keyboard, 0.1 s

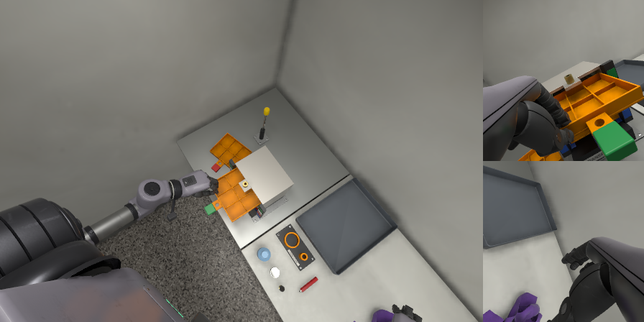R 417 734 -216, 28 92 -28, 58 7 81, 96, tips 15 -12 123, 26 105 124, 5 106 125, -16 106 122, -40 102 103. L -100 782 186, 42 91 1, -79 37 -48, 0, tips 15 -39 124, 21 -52 126, 5 -50 125, -12 -43 56, -28 -40 51. Base. Head 39 69. Camera 994, 0 93 36, 100 0 0

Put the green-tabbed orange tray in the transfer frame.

L> d9 w6
